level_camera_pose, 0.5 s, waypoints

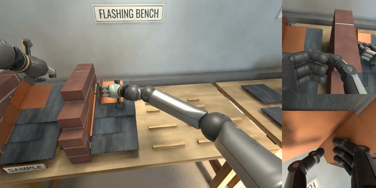R -206 432 651, -74 30 60, -67 -24 -70, 18, tips 0 -19 145, 23 17 147, 0 17 147, -23 17 147. L -377 262 497, -8 67 74, 99 -2 12, 0, tips 0 0 145, 23 -11 108, 0 -11 108, -23 -11 108. Base. Head -10 35. Camera 666, 0 58 81, 100 0 0
R448608413426530560433476430018t500500500i500500500m500500500r500500500 L406566374492567574599498512000t500500500i500500500m500500500r500500500 B500500500 E500500

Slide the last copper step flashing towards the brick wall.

R438609411426530560433476430019i500501500m500501500r500501500 Li500500501r500500501
